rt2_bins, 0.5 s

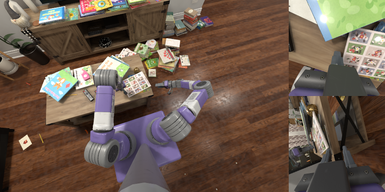R 444 -299 18, 42 72 -55, -8 -57 -82, 38. L 501 56 58, 17 3 -99, 19 -98 0, 0. Camera 23 -18 993, 34 -11 -93, -32 -95 0

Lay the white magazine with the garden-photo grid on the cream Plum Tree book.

0 128 128 120 128 128 128 151 128 128 121 128 128 128 255
